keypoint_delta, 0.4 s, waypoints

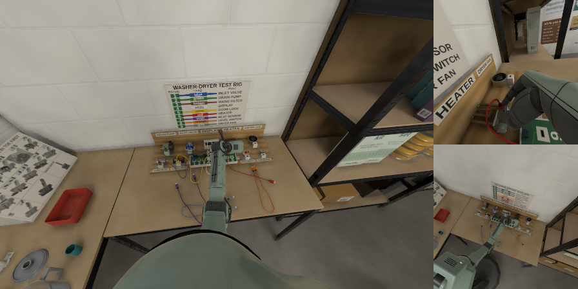R 125 738 716, -5 72 69, 100 4 3, 6, tips 20 39 148, 21 73 149, 8 54 76, -14 52 67. Base. Head -17 46. Camera 1627, 0 72 70, 100 0 0

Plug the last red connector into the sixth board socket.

R536434449505537452512529462t499498500i500501500m500498508r500497510 B500500500
